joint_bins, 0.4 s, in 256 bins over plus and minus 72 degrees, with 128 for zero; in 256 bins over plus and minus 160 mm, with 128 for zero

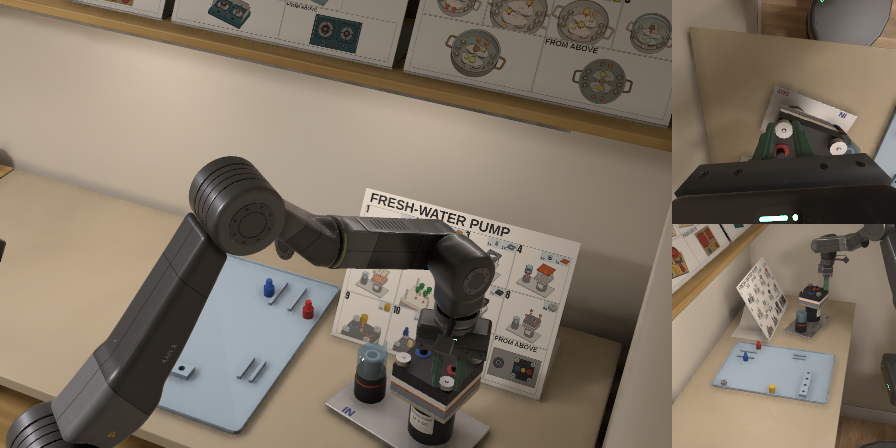R joints 49 46 62 0 72 131, 408 -495 186, 0 0 -100, 0 100 0, 23. Torso joints 533. Base. Camera -711 -540 1219, 81 17 -56, 23 -97 4

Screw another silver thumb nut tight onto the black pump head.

128 128 128 128 128 128 86 128 128 128 128
